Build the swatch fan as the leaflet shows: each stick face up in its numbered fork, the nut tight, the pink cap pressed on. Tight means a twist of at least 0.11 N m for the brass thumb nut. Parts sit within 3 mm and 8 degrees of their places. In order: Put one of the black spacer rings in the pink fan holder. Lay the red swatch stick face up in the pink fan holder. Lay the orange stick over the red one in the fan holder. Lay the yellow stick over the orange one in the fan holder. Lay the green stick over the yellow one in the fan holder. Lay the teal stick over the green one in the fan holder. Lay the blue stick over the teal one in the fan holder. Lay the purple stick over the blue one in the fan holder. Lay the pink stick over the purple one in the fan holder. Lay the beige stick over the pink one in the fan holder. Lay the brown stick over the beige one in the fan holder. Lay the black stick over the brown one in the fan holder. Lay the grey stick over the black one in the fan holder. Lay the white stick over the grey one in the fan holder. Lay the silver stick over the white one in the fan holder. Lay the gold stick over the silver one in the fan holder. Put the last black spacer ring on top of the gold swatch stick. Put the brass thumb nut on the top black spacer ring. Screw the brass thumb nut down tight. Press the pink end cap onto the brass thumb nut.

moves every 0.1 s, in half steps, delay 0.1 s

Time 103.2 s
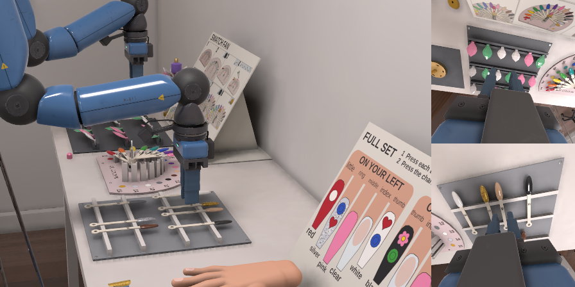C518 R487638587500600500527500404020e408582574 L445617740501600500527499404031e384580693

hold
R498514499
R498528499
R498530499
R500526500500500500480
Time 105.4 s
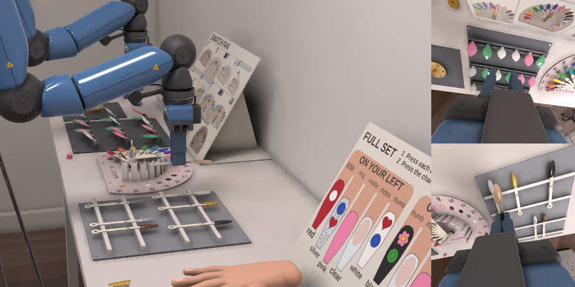C518 R478625612500600499517499401007e407582579 L445617740501600500527499404031e384580693

R459500623503514500500
R460500621503514500500
R460502619502514501500
R461504614502514501500
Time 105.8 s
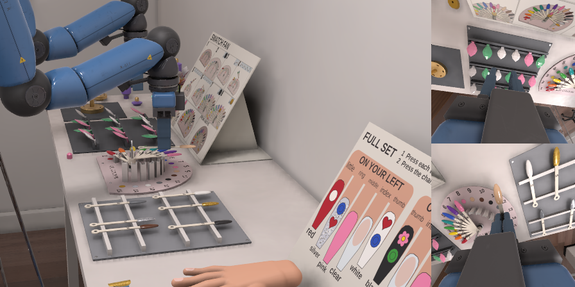C518 R470625635500600499507499400007e408581585 L445617740501600500527500404031e384580693

R467508596500512500500
R475510574501508498500
R484508546503504500500
R493504522502502501500
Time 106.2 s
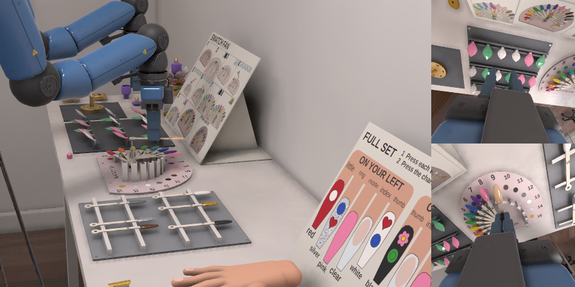C518 R463626655500600499500499400007e411578595 L445617740501600500527499404031e384580693

hold
hold
hold
hold
R500504500
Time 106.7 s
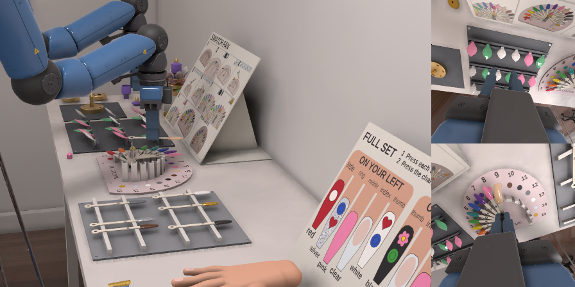C518 R463627655500600500499500400007e411578596 L445617740501600500527499404031e384580693

R500508500
R498518499
R498528499
R500534500
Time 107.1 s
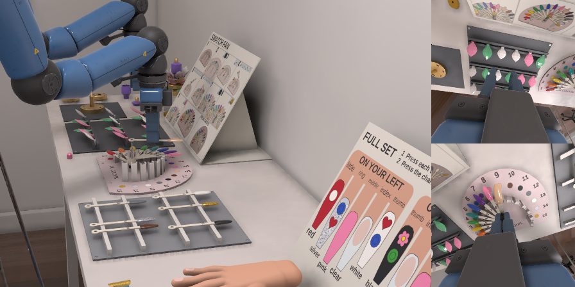C518 R463630655500600500499500400007e411578595 L445617740501600500527499404031e384580693

R500534500
R500530500
R500526500
R500516500
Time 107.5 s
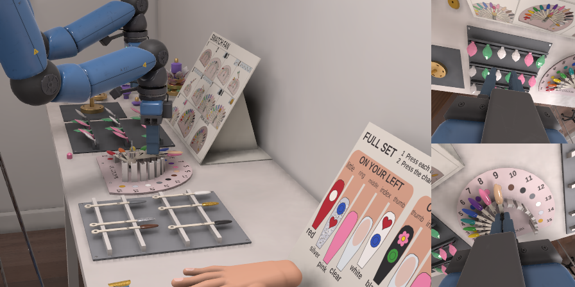C518 R463637656500600499499499400007e411578595 L445617740501600500527499404031e384580693

R498508499500500500513
hold
R500500500
hold
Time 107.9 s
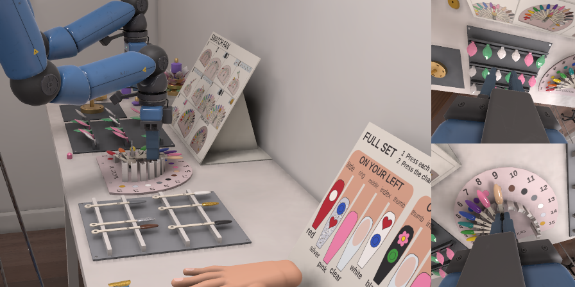C518 R463639655500600500499500400007e411578595 L445617740501600500527499404031e384580693

hold
hold
hold
hold
R500486500
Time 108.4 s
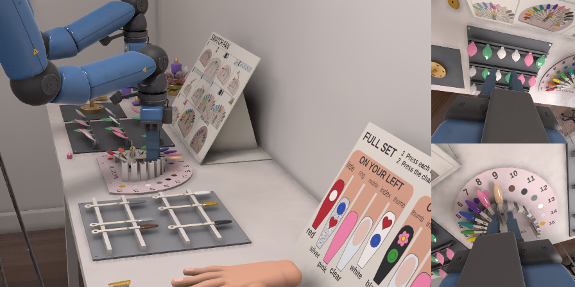C518 R463639655500600500499500400020e411578595 L445617740501600500527499404031e384580693

R500470500
R498450499
R498438496
R498452483
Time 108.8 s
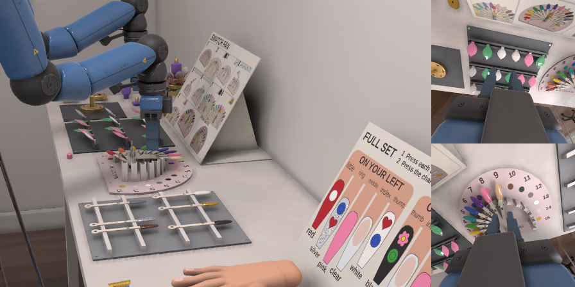C518 R463629655500600500499500400020e411578595 L445617740501600500527499404031e384580693

R497474462500496500500
R493490425500492500500
R490496396500492500500
R488500379500490500500
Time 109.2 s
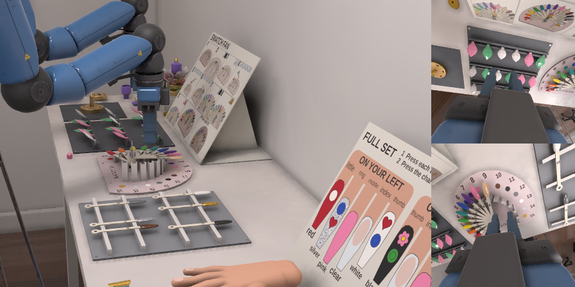C518 R462625641500600500504500400020e405582586 L445617740501600499527499404031e384580693

R488500373500488500500
R489502372500488500500
R489502372497490500500
R488502373497490500500
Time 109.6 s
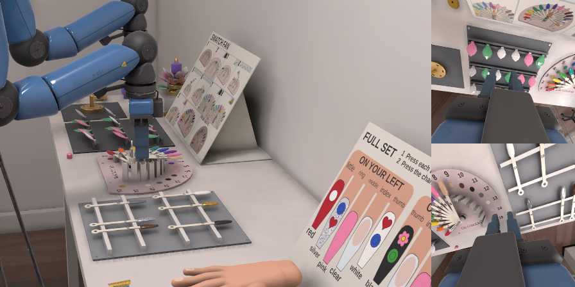C518 R459625613500600501512501401020e392584573 L445617740501600499527499404031e384580693

R488502373497488500500
R487506370498488499500
R489514372498488499500
R488530379497490500500
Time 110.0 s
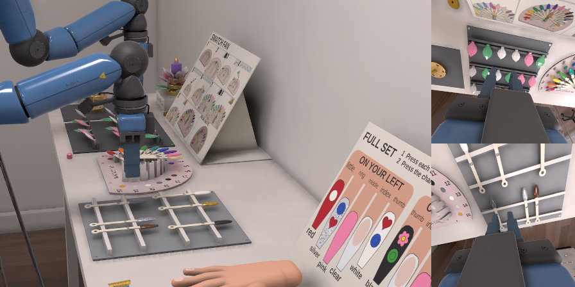C518 R457627585500600501521501402020e380584569 L445617740501600499527499404031e384580693

R491544391497490500500
R493548418497492500500
R495540445
R498526470
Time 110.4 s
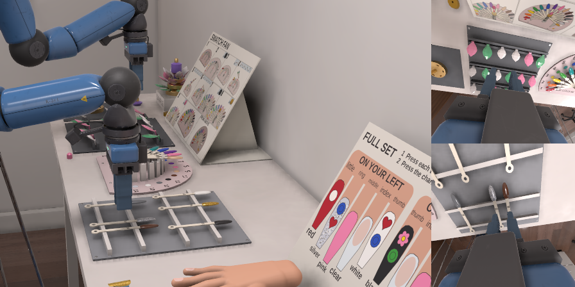C518 R455636567500600501526501403020e376583572 L445617740501600500527499404031e384580693

R499514489498498499500
hold
hold
hold
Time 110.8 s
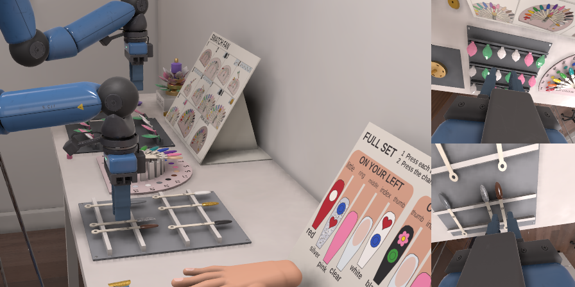C518 R455637565500600500527500404020e376583573 L445617740501600500527499404031e384580693

R500514500
R500528500
R500530500
R500526500500500500480
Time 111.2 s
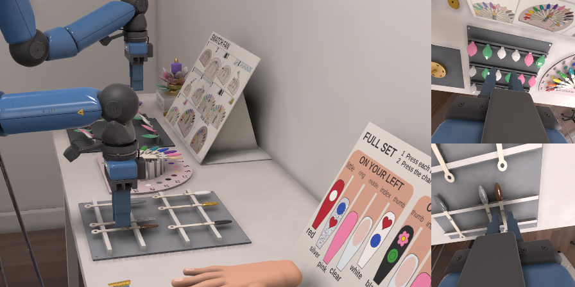C518 R455642565500600500527500404020e375583573 L445617740501600500527499404031e384580693

R500516500
R501506498
hold
hold
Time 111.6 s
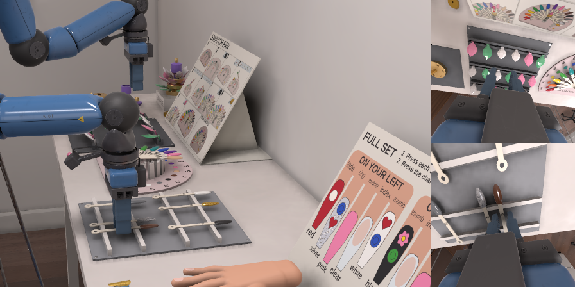C518 R455644565500600500527500404008e376583573 L445617740501600500527499404031e384580693

hold
hold
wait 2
R497486500
R499468502
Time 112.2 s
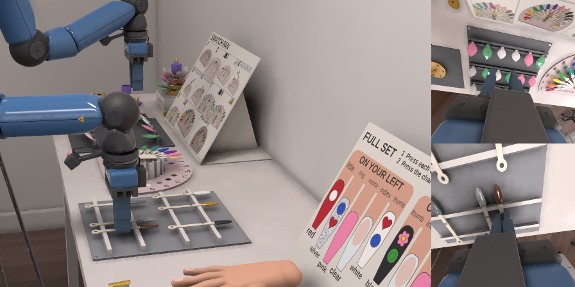C518 R455643565500600500527500404007e375583573 L445617740501600500527499404031e384580693

R500444503
R501424508500502500500
R504426534500508500500
R506440563500512500500
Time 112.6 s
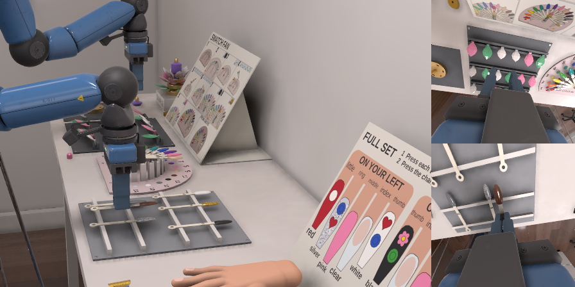C518 R455629569501600500524500403007e376583572 L445617740501600500527499404031e384580693

R508466593500516500500
R511488615502522501500
R512496627502524501500
R511500628502524501500
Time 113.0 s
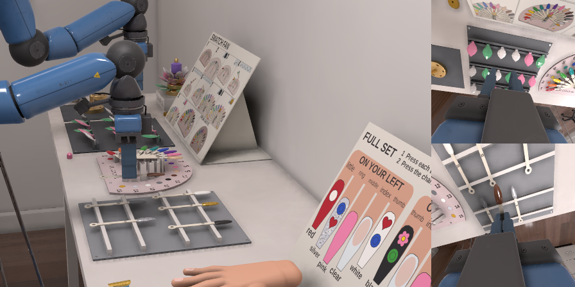C518 R457624592501600499510499400007e383584569 L445617740501600500527499404031e384580693

R513500630502524501500
R511500628503524500500
R510500630503524500500
R511502631503524500500
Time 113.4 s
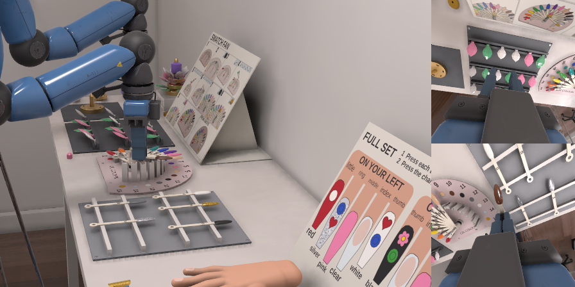C518 R460624620500600499492499400007e396584576 L445617740501600500527500404031e384580693

R512502627503522500500
R512504621502522501500
R509508601502520501500
R507510579503514500500
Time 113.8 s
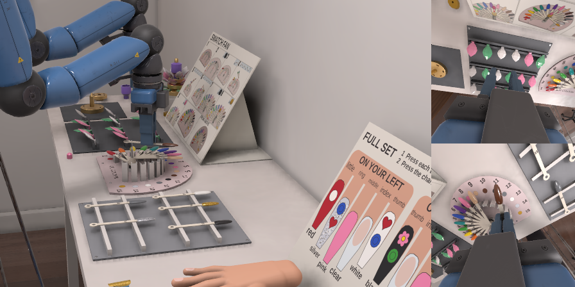C518 R462625645500600499476499403007e407581589 L445617740501600500527499404031e384580693

R503508548503508500500
R501504524
R499502507500502500500
hold
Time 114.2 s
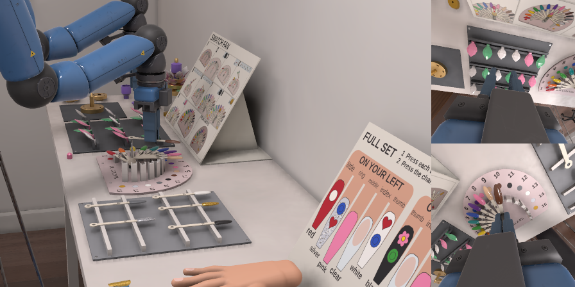C518 R462627652500600500472500404007e410579593 L445617740501600500527499404031e384580693

hold
R499502502
R499508502
R500520500
R500528500
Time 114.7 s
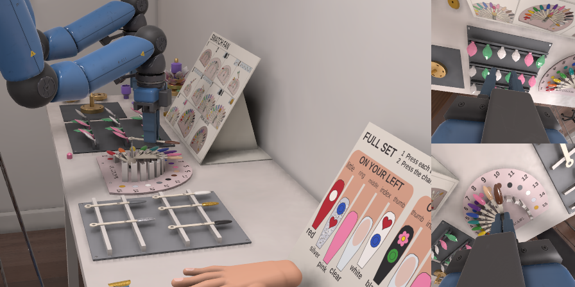C518 R462628652500600500472500404007e410579593 L445617740501600500527499404031e384580693

R500532500
R500534500
R500530500
R498524499
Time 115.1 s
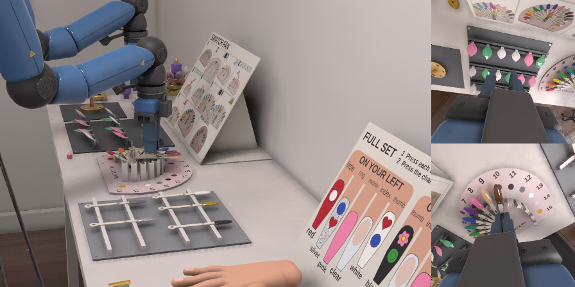C518 R462635652500600499472499404007e409579593 L445617740501600500527499404031e384580693

R498514499
R500506500501500498513
R500502500
R500500500500500500500
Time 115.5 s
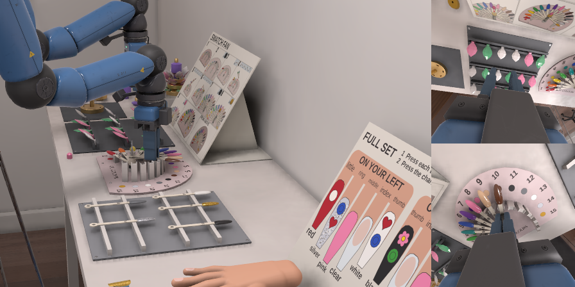C518 R462638652500600500472500404007e409580593 L445617740501600500527499404031e384580693

hold
hold
hold
R498486499
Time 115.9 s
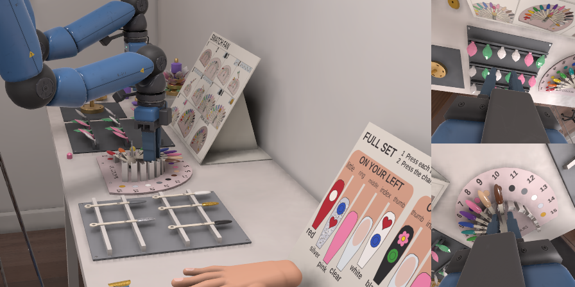C518 R462638652500600500472500404020e409580593 L445617740501600500527499404031e384580693

R498470499
R500452500
R502442497
R506454482500496500500
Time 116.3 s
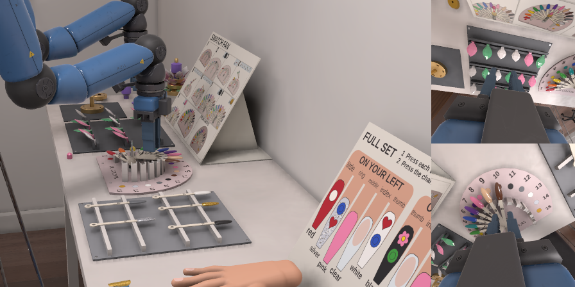C518 R463629652500600500472500404020e409579593 L445617740501600500527499404031e384580693

R511474463500492500500
R523490432499486502500
R537498402499482502500
R539500386500478500500
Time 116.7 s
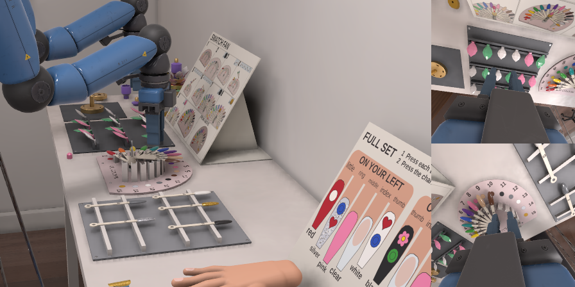C518 R468625638500600500481500402020e408581587 L445617740501600499527499404031e384580693

R541500380500476500500
R541500380498476499500
R541500380498476499500
R543500381498476499500
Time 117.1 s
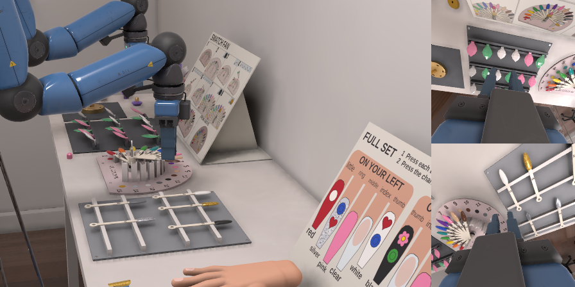C518 R477625611500600501499501400020e406582579 L445617740501600500527499404031e384580693

R544502379498476499500
R542512378498476499500
R542524383498478499500
R536538396497480500500
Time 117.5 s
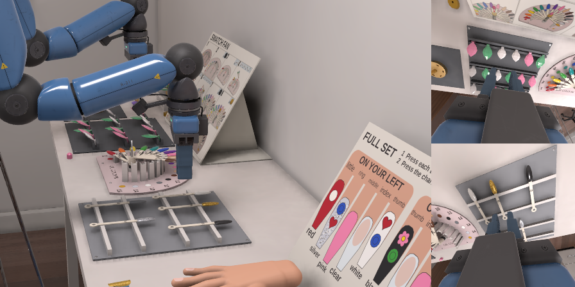C518 R486628585500600501517501401020e408582574 L445617740501600499527499404031e384580693

R531546412497482500500
R521542440498488499500
R513530467498494499500
R506516487
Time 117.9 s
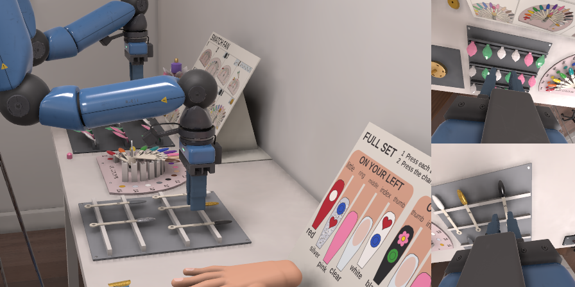C518 R491637572499600501526501404020e411582571 L445617740501600500527499404031e384580693

R502506497
hold
hold
R500500500
hold
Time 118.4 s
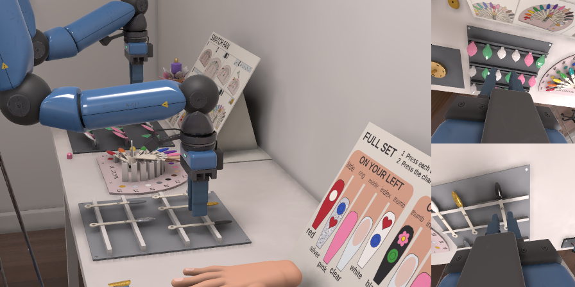C518 R491638571500600500526500404020e412582571 L445617740501600500527499404031e384580693

R500502500
R500514500
R498526499
R498528499
R500526500500498500480
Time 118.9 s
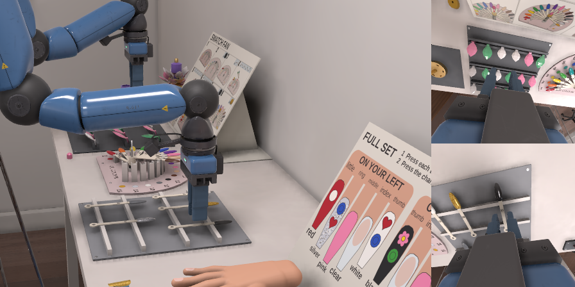C518 R491641571500600500526500404020e411582571 L445617740501600500527499404031e384580693

R500516500
R500506500
hold
hold
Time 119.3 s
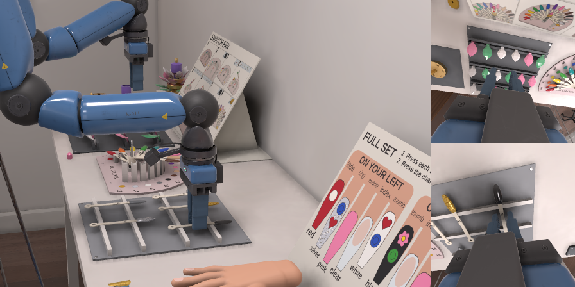C518 R491645571500600500527500404018e412582571 L445617740501600500527499404031e384580693

hold
hold
hold
hold
R500486500
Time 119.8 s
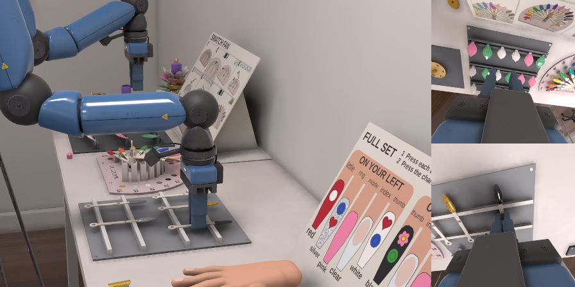C518 R491645571500600500527500404007e412582571 L445617740501600500527499404031e384580693

R499468502
R498442503500502500500
R495424509500504500500
R486428530500510500500
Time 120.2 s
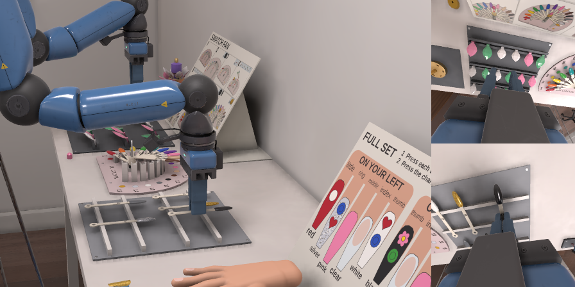C518 R491633572500600500526500403007e411582572 L445617740501600500527499404031e384580693

R477442558500518500500
R465466590500526500500
R457486609502534501500
R454496617502536501500
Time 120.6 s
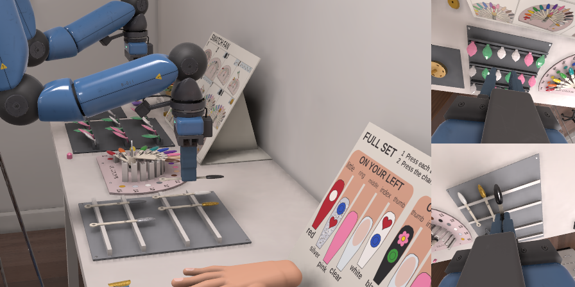C518 R484624590501600499507499400007e407583575 L445617740501600500527499404031e384580693

R453500621502538501500
R453502621502538501500
R453500621502538501500
R456500621502536501500
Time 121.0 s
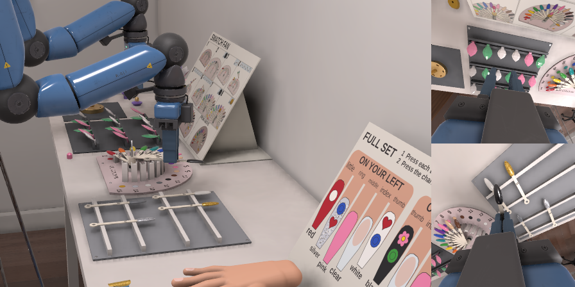C518 R474624616500600499479499402007e405583579 L445617740501600500527499404031e384580693

R454502619502536501500
R455504615503536500500
R460506606503534500500
R467510584502526501500
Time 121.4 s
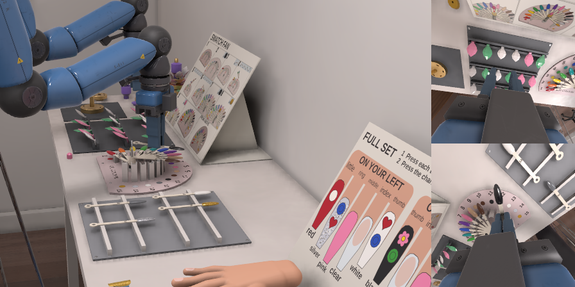C518 R464625640500600499454500411007e407581587 L445617740501600500527499404031e384580693

R477510558502518501500
R488506531502510501500
R494502513
R499502504
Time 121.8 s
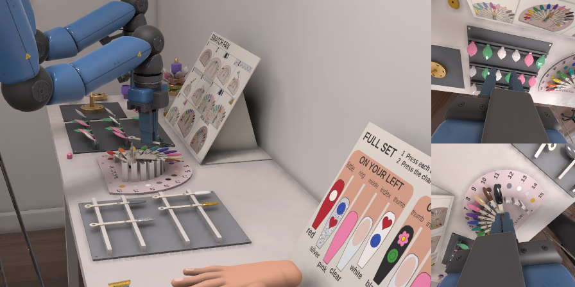C518 R461627649500600500446500416007e408580591 L445617740501600500527499404031e384580693

hold
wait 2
R498502499
R498508499
R500520500
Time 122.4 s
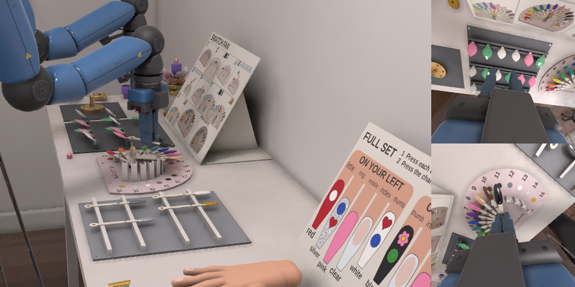C518 R461627649500600500447500415007e408580591 L445617740501600500527499404031e384580693

R500528500
R500532500
R500532500
R498528499
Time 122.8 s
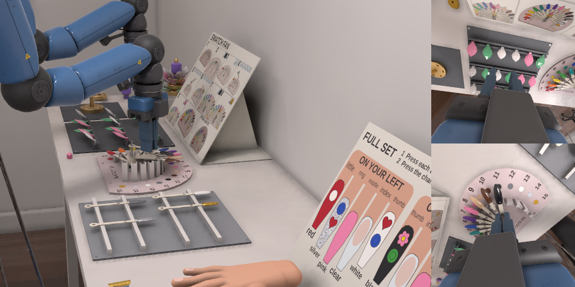C518 R461634649499600500447499415007e407580590 L445617740501600500527499404031e384580693

R498522499
R500512500
R500504500500500497513
hold
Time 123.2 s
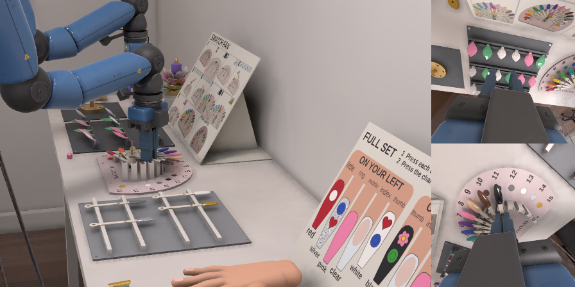C518 R461638649500600500447500416007e407581590 L445617740501600500527499404031e384580693

R500500500500500500500
hold
hold
hold
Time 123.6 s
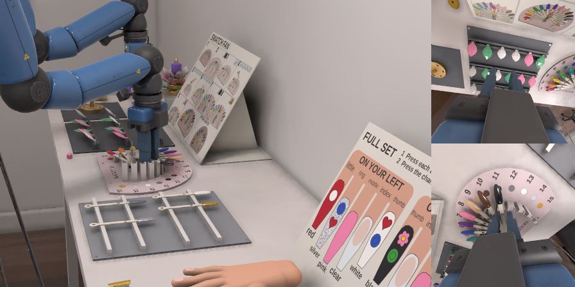C518 R461638649500600500446500416020e407581590 L445617740501600500527499404031e384580693

hold
hold
R498486499
R498470499
R500452500
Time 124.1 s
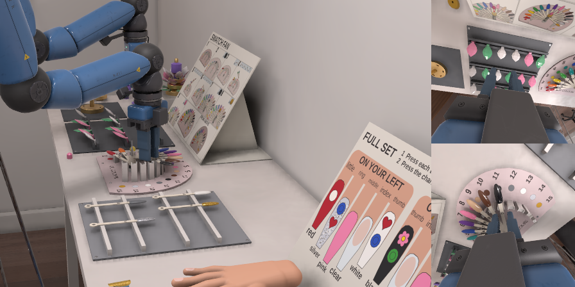C518 R461635649500600500446500416020e407581590 L445617740501600500527499404031e384580693

R498442499
R495456483500492500500
R490478461499482502500
R480492428499468502500
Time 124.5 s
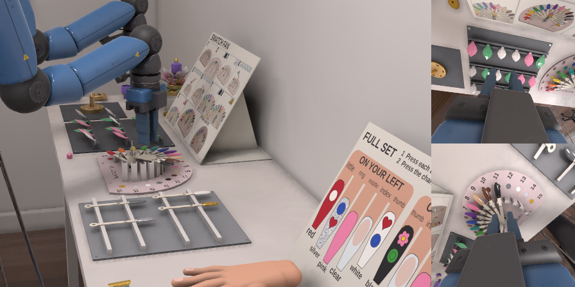C518 R460625645500600500452500412020e406581588 L445617740501600499527499404031e384580693

R471498398500456500500
R466502382500448500500
R466504379500444500500
R466518379500444500500
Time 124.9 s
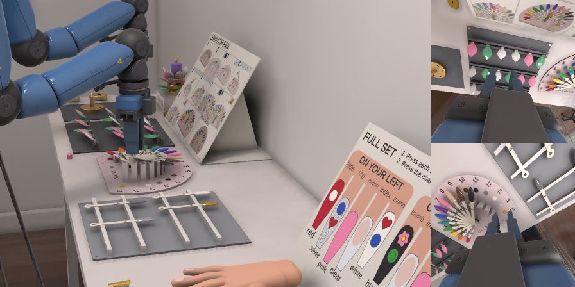C518 R453625621500600501488501401020e392584573 L445617740501600500527499404031e384580693

R466534384497446500500
R473544402497454500500
R480546425498466499500
R487538452498478499500
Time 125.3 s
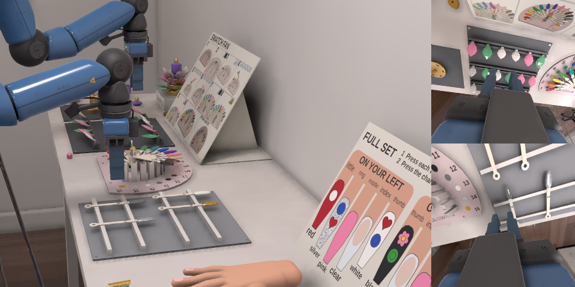C518 R447634599500600501522501402020e376583565 L445617740501600500527499404031e384580693

R493526477498490499500
R497514490
hold
R500500500500500500500
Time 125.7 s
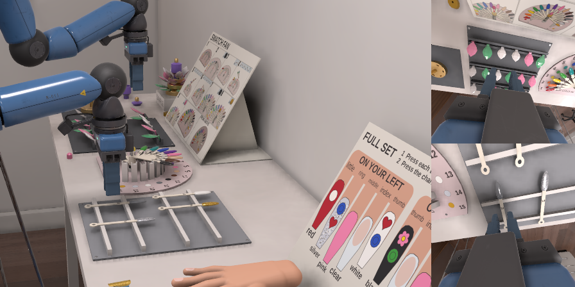C518 R446637596500600500526500404020e373582564 L445617740501600500527499404031e384580693

R500500500
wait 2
R500514500
R500528500
R500530500
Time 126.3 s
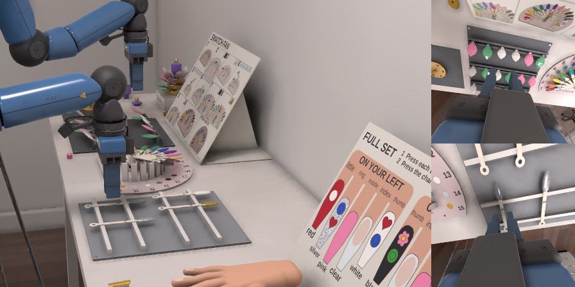C518 R446641596500600500526500404020e373582564 L445617740501600500527499404031e384580693

R500526500500498500480
R500516500
R498506499500500500500
hold
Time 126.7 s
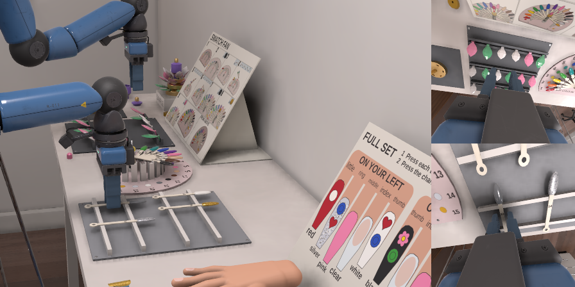C518 R446644596500600500527500404018e373582564 L445617740501600500527499404031e384580693

R500500500
hold
hold
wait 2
R500484500
